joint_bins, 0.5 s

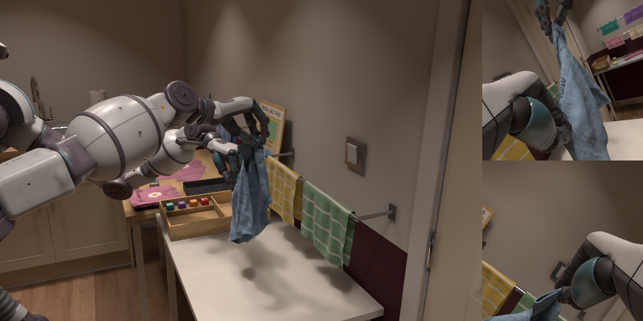R joints 113 58 -77 105 55 -39 39, 861 -203 1266, 52 22 -82, 76 32 57, 0, tips 16 51 153, 27 65 155, 6 67 155. L joints 69 16 -27 95 59 -64 -9, 825 -56 1082, 20 -45 -87, -59 65 -47, 0, tips 21 -49 153, 29 -61 154, 6 -59 154. Torso joints 476. Base. Camera 693 -1215 1543, 12 94 -31, 99 -13 -1

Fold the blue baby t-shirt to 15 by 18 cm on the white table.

128 128 128 128 128 128 128 0 128 128 128 128 128 128 128 128 128 128 128 128 128 128 128 128 0 128 128 128 128 128 128 128 128 128 128 128 128 128
